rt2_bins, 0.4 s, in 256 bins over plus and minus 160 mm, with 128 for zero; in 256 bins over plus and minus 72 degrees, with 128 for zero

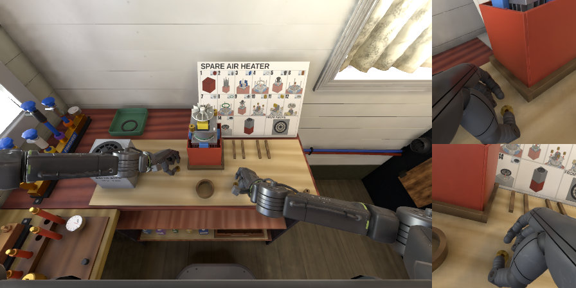R 410 -65 835, 10 46 -88, 98 -20 0, 12, tips 14 22 91, 14 57 92, 5 36 62, -8 34 55, -18 33 50. L 475 142 835, -9 -46 -88, -98 20 0, 12, tips 15 -22 90, 14 -57 92, 5 -36 62, -8 -33 55, -18 -33 50. Base. Head 0 53. Camera 128 0 1432, 61 0 -80, 0 -100 0

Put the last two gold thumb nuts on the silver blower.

0 128 128 115 128 128 128 217 128 128 128 128 128 128 128 128 128 128 128 128 128 128 128 129 128 115 128 128 128 218 128 128 128 128 128 128 128 128 128 128 128 128 128 128 128 128 128 128 128 128
